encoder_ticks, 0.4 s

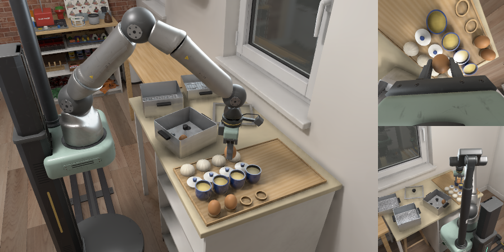R joints 38 39 10 96 -9 46 8, 513 -282 134, 0 0 -100, -53 -85 0, 42. Torso joints 494. Base. Camera 52 -1066 837, 30 78 -55, 93 -37 -1
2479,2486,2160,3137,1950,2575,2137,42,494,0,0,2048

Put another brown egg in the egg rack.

2390,2424,2181,3245,1944,2532,2215,37,494,0,0,2048
